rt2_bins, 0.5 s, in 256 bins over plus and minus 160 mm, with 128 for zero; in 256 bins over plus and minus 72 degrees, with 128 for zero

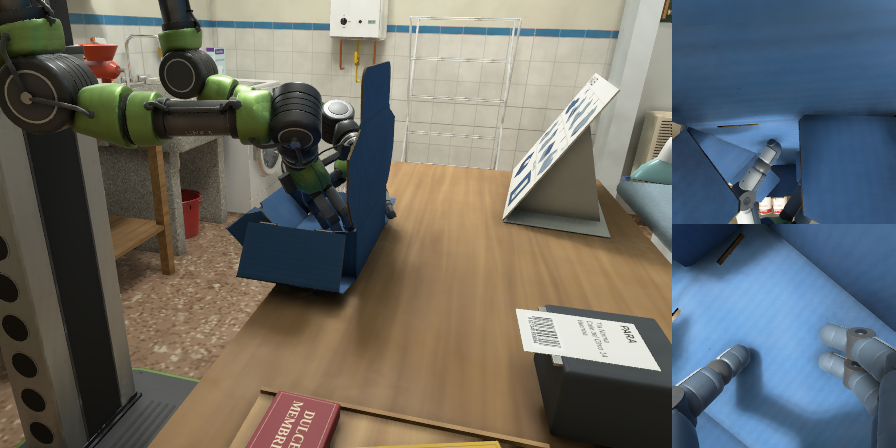R 515 -8 883, 35 25 -90, 68 -73 6, 51, tips 0 -35 146, 12 34 147, -12 34 147. L 511 86 872, -3 -72 -69, 98 -15 11, 126, tips 0 95 132, 12 -92 135, -12 -93 134. Base. Camera 715 -779 1206, -23 90 -37, 97 25 3

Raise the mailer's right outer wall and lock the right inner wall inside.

0 128 128 128 128 128 128 147 128 128 128 128 128 128 128 128 128 128 127 128 128 128 129 0 128 131 126 128 130 130 128 132 131 128 128 128
